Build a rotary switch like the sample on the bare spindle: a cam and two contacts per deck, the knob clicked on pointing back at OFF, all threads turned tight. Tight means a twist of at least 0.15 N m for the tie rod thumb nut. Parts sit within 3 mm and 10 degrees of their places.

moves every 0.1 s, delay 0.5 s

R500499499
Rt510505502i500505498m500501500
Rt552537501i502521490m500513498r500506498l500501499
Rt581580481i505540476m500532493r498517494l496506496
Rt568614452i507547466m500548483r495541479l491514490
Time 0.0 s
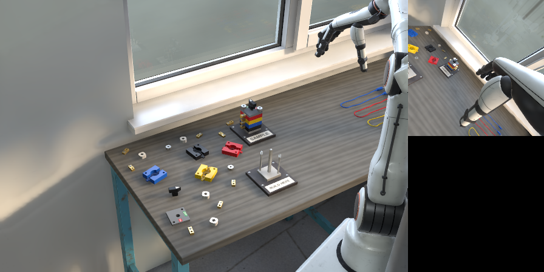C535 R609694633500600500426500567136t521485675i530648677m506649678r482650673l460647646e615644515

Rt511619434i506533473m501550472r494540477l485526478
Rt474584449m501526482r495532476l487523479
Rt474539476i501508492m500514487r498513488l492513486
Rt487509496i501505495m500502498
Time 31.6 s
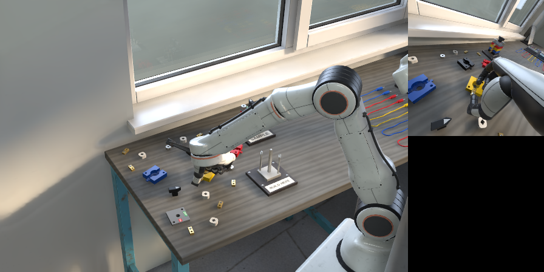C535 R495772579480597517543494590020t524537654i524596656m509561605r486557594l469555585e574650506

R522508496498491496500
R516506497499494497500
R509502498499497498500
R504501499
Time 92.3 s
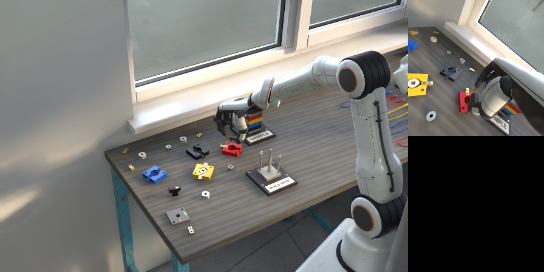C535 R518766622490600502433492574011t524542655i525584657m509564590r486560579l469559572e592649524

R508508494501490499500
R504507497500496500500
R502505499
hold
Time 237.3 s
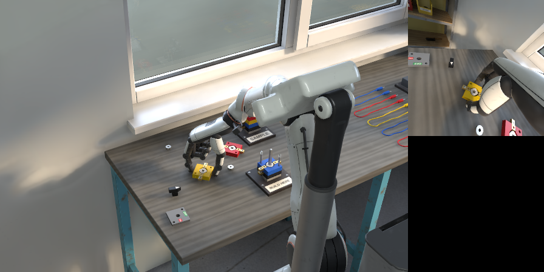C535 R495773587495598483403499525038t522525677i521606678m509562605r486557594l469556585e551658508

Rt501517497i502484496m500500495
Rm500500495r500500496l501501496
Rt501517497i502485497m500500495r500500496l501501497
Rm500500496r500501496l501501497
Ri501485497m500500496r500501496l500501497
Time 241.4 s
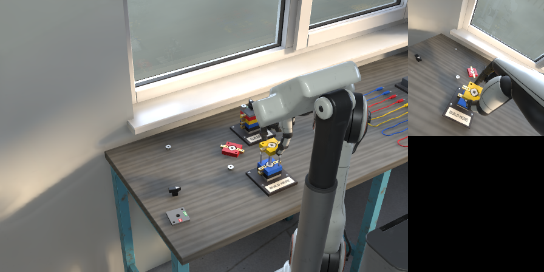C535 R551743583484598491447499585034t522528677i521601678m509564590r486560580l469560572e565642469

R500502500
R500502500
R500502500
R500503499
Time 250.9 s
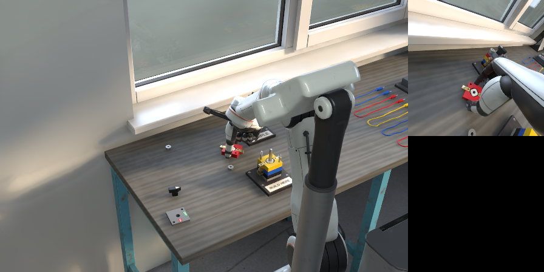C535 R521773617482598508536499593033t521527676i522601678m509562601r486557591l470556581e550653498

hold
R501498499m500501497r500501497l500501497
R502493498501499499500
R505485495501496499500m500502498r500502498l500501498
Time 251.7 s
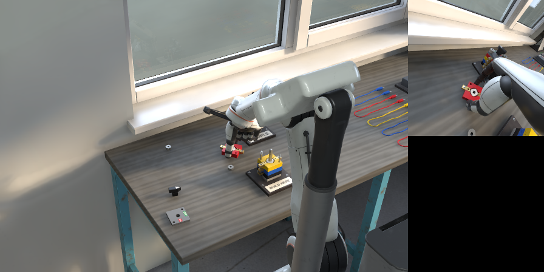C535 R522773617483598508536499593033t522527677i521601678m509562591r486558582l469559574e550653498

R512476486499489500500
R512476485499489501500
R513475485499489501500
R513475485500489500500
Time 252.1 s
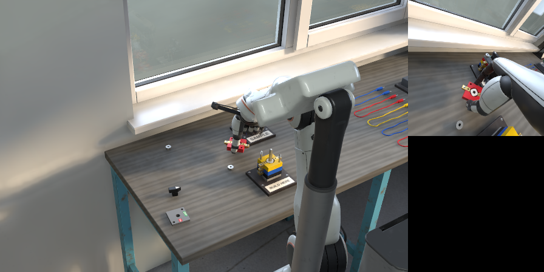C535 R526762613482598507524498597034t522527677i521601678m509564590r486560580l469560572e554649490

R514476483499487500500
R516478481499485501500
R518479480499484501500
R520484477499482500500
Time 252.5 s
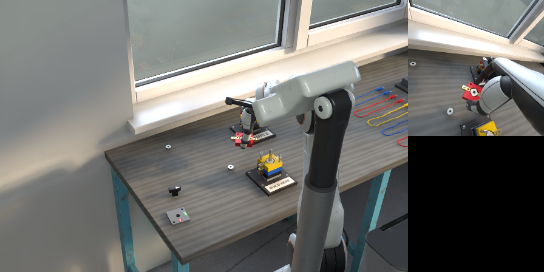C535 R531752606482598503507498600034t522527677i521601678m509564589r485561580l469560572e559645480

R521491474499480500500
R522497474499480501500
R521502476498481501500
R517504480498484501500
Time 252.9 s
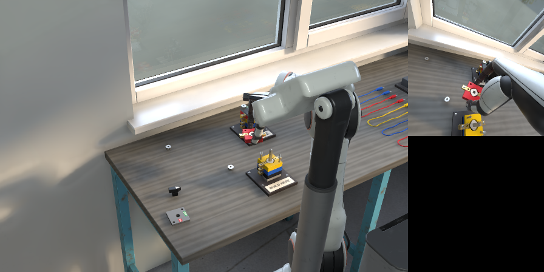C535 R538743598482598500487498599034t522527677i521601678m509564589r485561580l469560572e562643472

R510505487498490500500
R505506494
R502504498499499500500
R501502499
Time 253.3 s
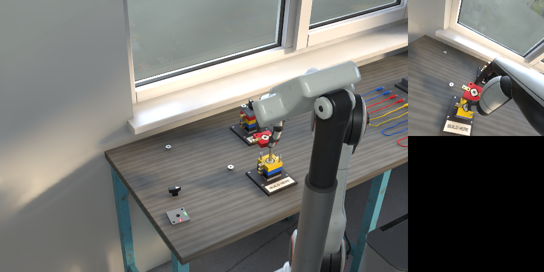C535 R547740587483599496460497591034t522527677i521601678m509564589r485561580l469560572e563642467

R500500499499500500500
hold
hold
hold
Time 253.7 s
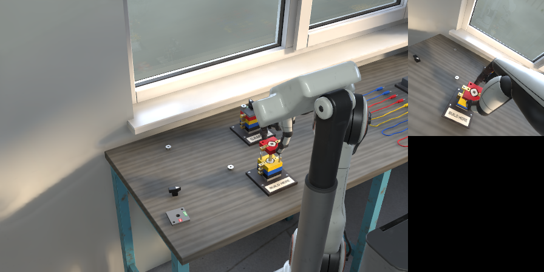C535 R551742583484598492449498586034t522527677i521601678m509564589r485561580l469560572e565642468

hold
hold
R500500500501499500500
R500501500501498501500
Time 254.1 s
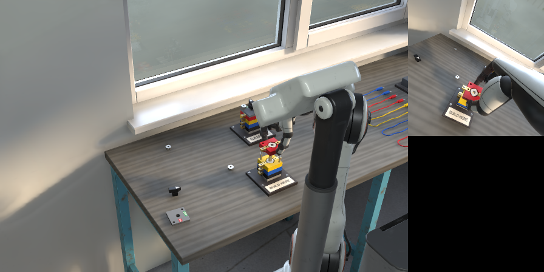C535 R551743583484598492448499586034t522527677i521601678m509564589r485561580l469560572e565642468

R500503500501498501500
R500504500
R499504500
R500504500
R500504499500501500500
R500503499500503500500
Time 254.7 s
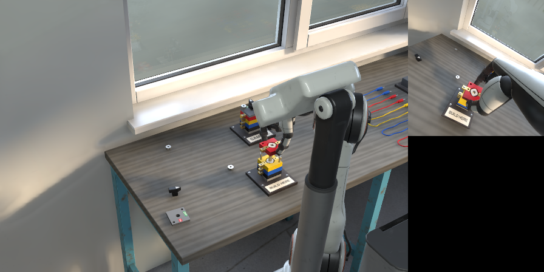C535 R551743583484598492447498585034t522527677i521601678m509564589r485561580l469560572e565642469

R500502499
R500502499
R500503499
R500503500
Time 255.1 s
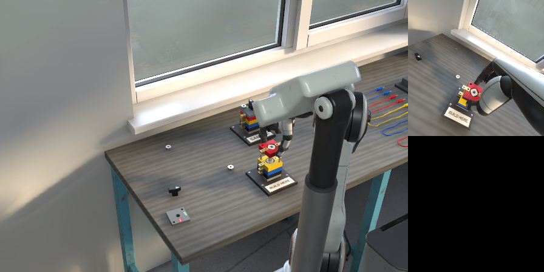C535 R551745583483598492447498584034t522527677i521601678m509564589r485561580l469560572e565643470

R501502500
hold
hold
R500499499
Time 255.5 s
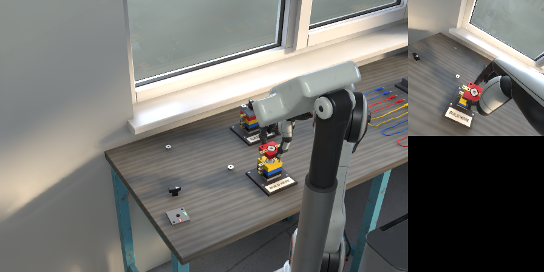C535 R550747583483598493449498586034t522527677i521601678m509564589r485561580l469560572e565642470

hold
R500502499
R500506499
R500512499
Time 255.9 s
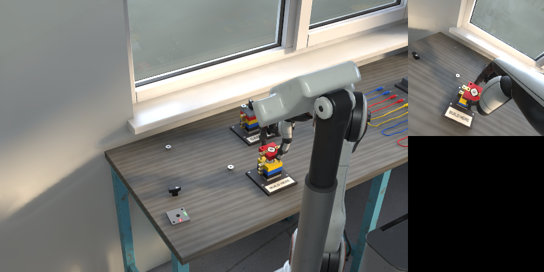C535 R551748583483598493449498586034t522527677i521601678m509564589r485561580l469560572e565643470

R500516499
R500515499
R500509499
hold
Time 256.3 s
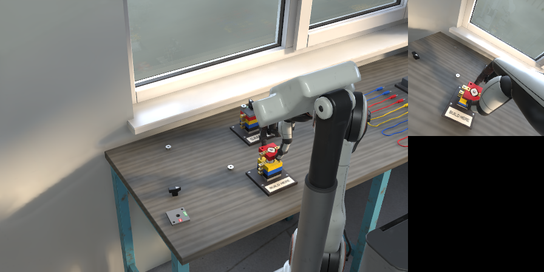C535 R551749583483598493449498586034t522527677i521601678m509564589r485561580l469560572e565643470

hold
hold
R500500500t501508499i501492499
Rt500499500i500499500
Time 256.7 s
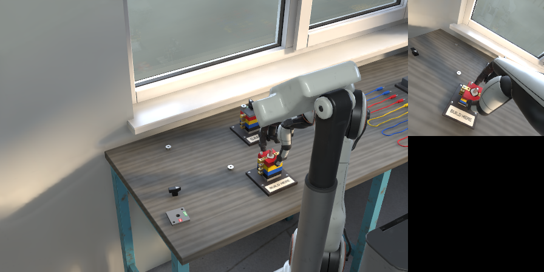C535 R550755583483598492449498586034t522528677i521601678m509564589r485561580l469560572e566643473

Ri500501500
Rt500499500i500502500
Rt500498500i500502500
Rt500497500i500502500
Rt500493500i500508500m500499506r500497504l501497503
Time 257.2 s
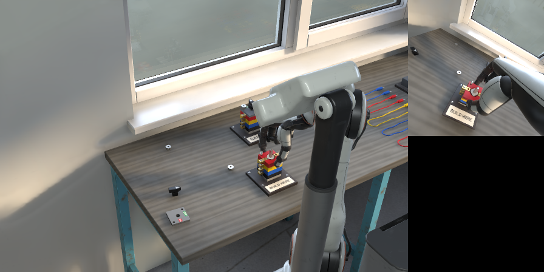C535 R550755583483598493449498586034t522527677i521601678m509564589r485561580l469560572e566643474

R500499499t500496500m500498510r501496505l500498504
Rm500498511r500498509l501497508
Rt500501500m499500508r500499507l500499505
Rm499500506r500500504
Rr500500503l501500502
Rm500500502r500500503l501500502
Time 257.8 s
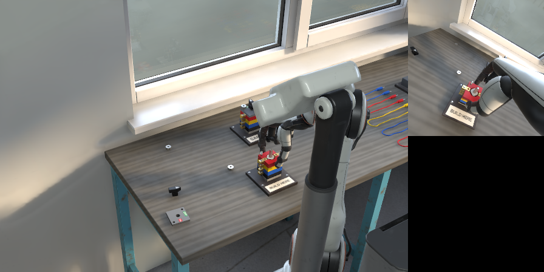C535 R550755583483598493449498586042t522522677i521607678m509563591r486560581l469559573e566643474

Rr500500503l501500502
Rr500500502l500500503
R500495500t500506500i500494500
R500488500t500512500i500489500r500500501
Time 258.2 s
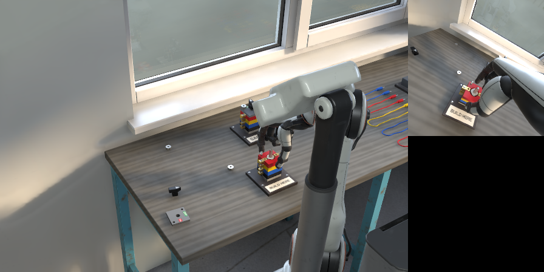C535 R550755583483598493449498586045t522521677i521612678m509562603r486557590l469556580e566643474

R499478499500501500500t500512500i500488500
R496468497500503500500t500504499i501496499r500500499l501500500
R488466493500508500500t500499500i500498500r499500500
R476474487499515501500t500499500r499500500
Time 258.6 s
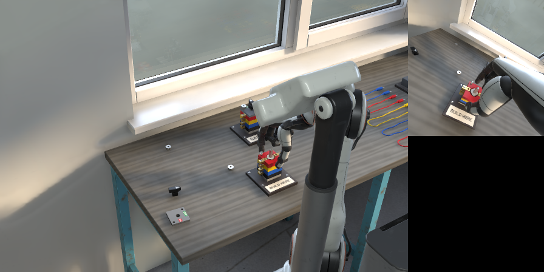C535 R550755583483598493449498586044t522521677i521611678m509562605r486557593l469556584e566643474

R469486483499519502500t500506499i500493499m500500499r500500499l500500499
R471496484499518502500t500503500i500498500m500500501r501500500l500499500
R475502486499515501500t500503500i500496500m500501500
R477504487500514501500t499498501i499501501m500501501r500500501
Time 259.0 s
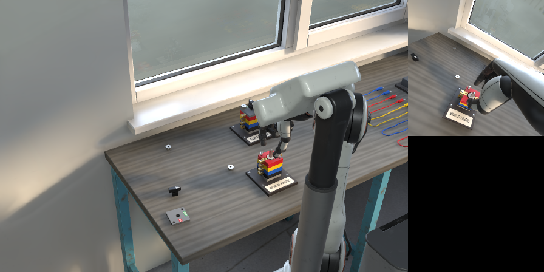C535 R549745582483598494452497588028t522532676i522601678m509561605r486557593l470556584e565642469

R478504487500514501500t499500500i499501500
R481504488500512501500m500500501
R483504490500511502500t500501500
R484505490500510502500
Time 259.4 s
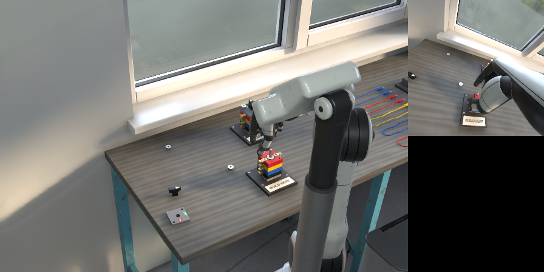C535 R537740576479598497476498597024t522534676i522598678m509561605r486557593l469555584e562642453

R485504490500510501500
R484505489499510501500
R484504489500510501500
R484506488500511501500
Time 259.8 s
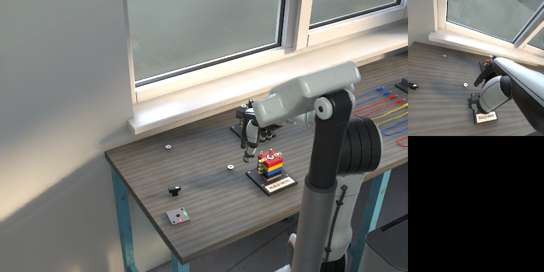C535 R528742571478597501496498600025t521534676i521599678m509562605r486557594l470555584e564642444

R484505488500511501500
R484505488500511501500
R483505488500511502500
R482507486500513502500
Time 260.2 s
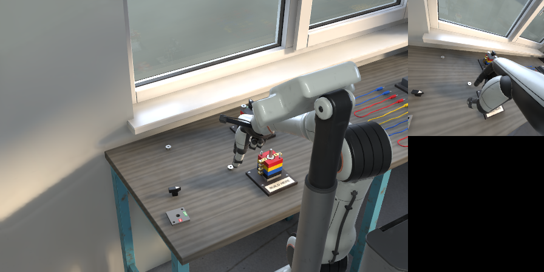C535 R521744567476597505511498599025t521535677i521599678m509562606r486557594l470555584e567643441

R476509480500517502500
R470510475500520502500
R467511470500523502500
R466513468500524502500
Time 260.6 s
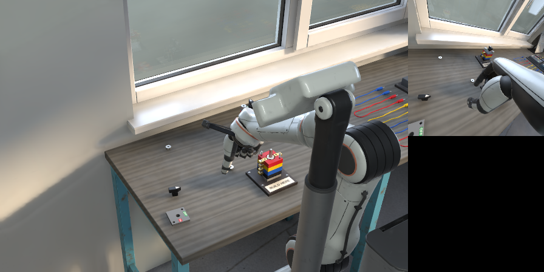C535 R514746562476597510528497596025t521535677i521599678m509562606r486557594l470555584e571643441

R466515465500524502500
R465518463500525502500
R469520466499523502500
R473523470499520502500
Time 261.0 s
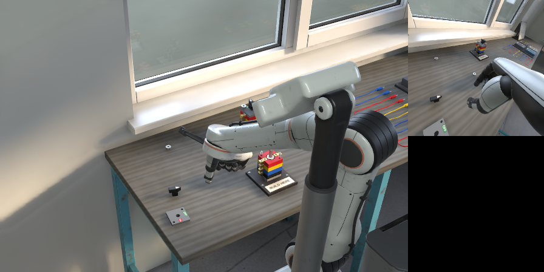C535 R502750553476596518553497585025t521535677i521599678m509562606r486557594l470555584e571642447

R479522476498515501500
R486517483498510501500
R492511489498507501500
R497506494
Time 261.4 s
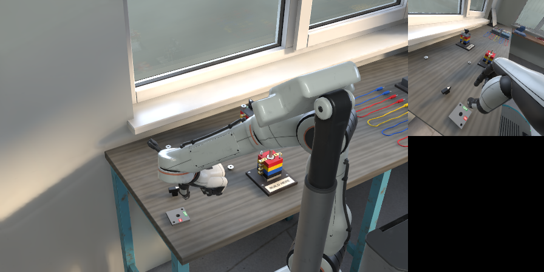C535 R488756539482594529581497559025t521535677i521599678m509562606r486557594l470555584e557642459

R499502498499501501500
hold
hold
hold
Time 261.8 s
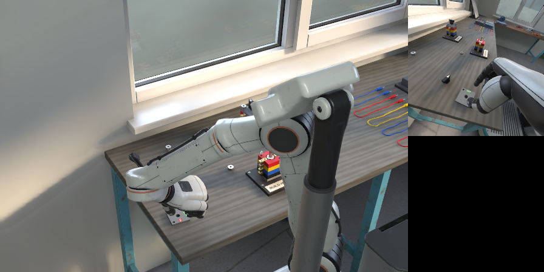C535 R480764530488594533591497541025t521535677i521599678m509562606r486557594l470555584e539645464

R501500500
hold
hold
R501500500
hold
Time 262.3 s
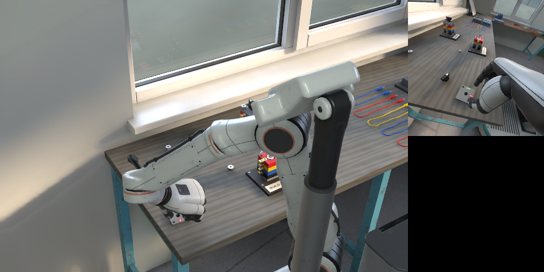C535 R479765529488594532592498539025t521535677i521599678m509562606r486557594l470555584e536646465

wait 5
R500502503
R499504507
R497508511
R495510513
R496510510
R499509507
R500506503
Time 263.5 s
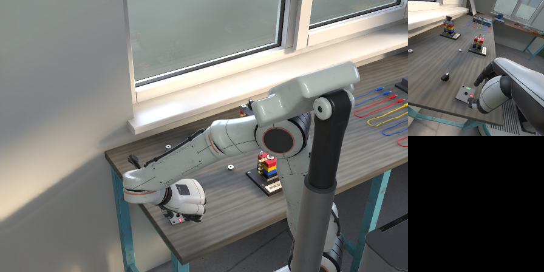C535 R479766529488594532592499539025t521535677i521599678m509562606r486557594l470555584e536646465

R500504501
hold
hold
Rt500499500
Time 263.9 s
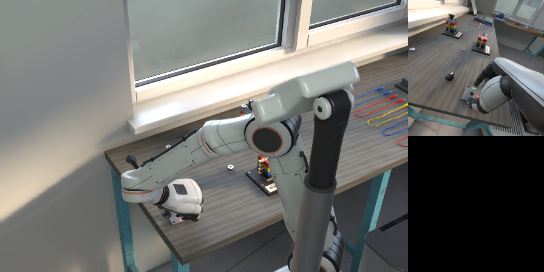C535 R477770534488594532592498539025t521535677i521599678m509562606r486557594l470555584e531648468

hold
hold
hold
hold
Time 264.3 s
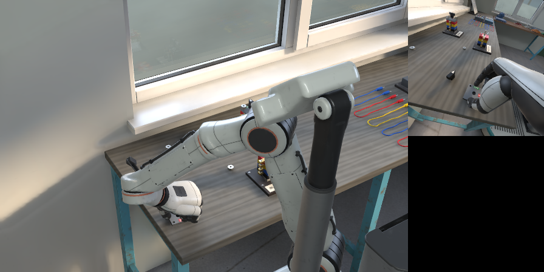C535 R476772535488594532592499539024t521535677i521599678m509562606r486557594l470555584e530649469

hold
Rt500504500i500495500
hold
Rt500504500i500495500
Rt500505500i500494500
Ri500498500
Rt500504500i500499499
Rt499505500
hold
Rt499504499i500494499m500500499
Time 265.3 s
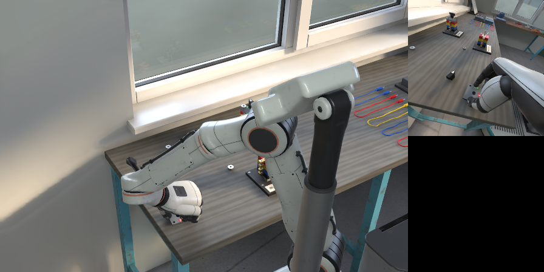C535 R476772535488594532592499539020t522537677i522595678m509562605r486557594l470555584e530648468

Rt500513496i502485497m500500496r500501497l501501497
Rt501522493i503476493m500499495r500500496l501501496
Rt502525492i504474492m500500495r500500496
Rm500500495r500500496l501501496
Rm500500496r500500496
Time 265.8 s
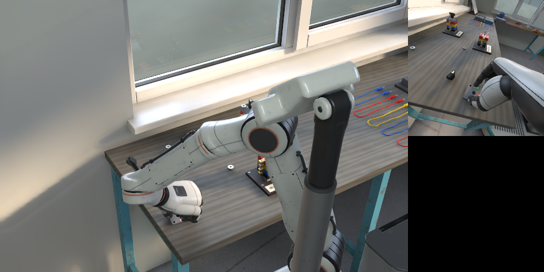C535 R476772535488594532592499539017t522541677i521596678m509562606r486557594l470555584e530648468

Rt501525492m500500496r500501496l501501497
Ri503474492m500500496r500501496l500501497
Rm500500496r499501496l500501497
Rm500500496r499501496l500501497
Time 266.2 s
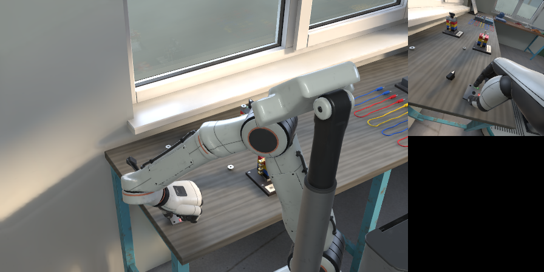C535 R476772535488594532592499539017t522541677i522595678m509562600r486557590l470556581e530648468

Rm500501496r499501497l500501497
R502498500
R503494501500499500500m500502498r500502498
R508486507500495500500t501518495i503480495l500501499
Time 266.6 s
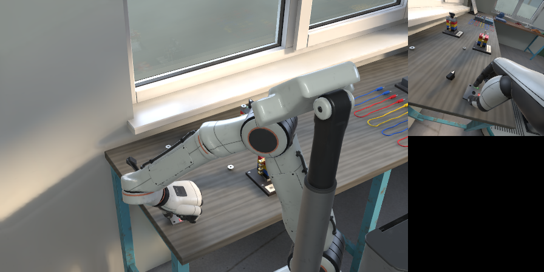C535 R476772535488594532592499539017t522541677i522595678m509562594r486558584l470558576e530648468

R516476515500489500500t500511497i501487497m500501499r500502498
R525471522500484500500t500512497i501486497
R530472528500479500500t501515496i502484496
R535475532500476500500t501518495i503482495
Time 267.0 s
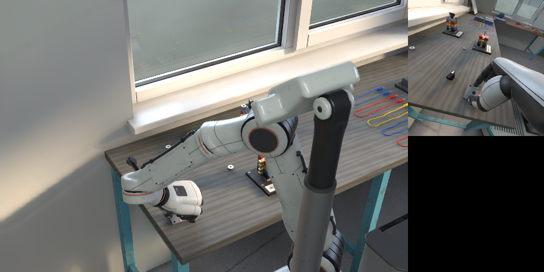C535 R477771535488594532592499539017t522541677i522595678m509563590r486559581l469559573e530648468

R537479533501475500500t501521494i503479494
R539481533501475500500t502523493i503477493
R537483529501476500500t502525492i504474492
R533485525502479500500
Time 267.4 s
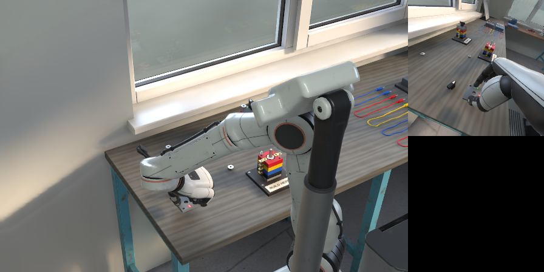C535 R484762542482594529583499556018t522540677i521595678m509564589r486561579l469560572e543644465

R527488519502484500500
R520491513502489500500
R516492511501490499500
R516493511501490499500
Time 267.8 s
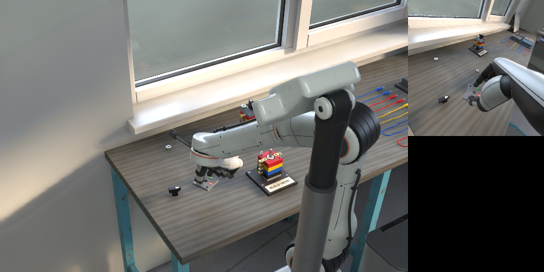C535 R499753556472594518555500583018t522540677i521595678m509564589r486561579l469560572e565641454

R516492511501491500500
R516493510501492500500
R514493509501492500500
R513494507500493500500
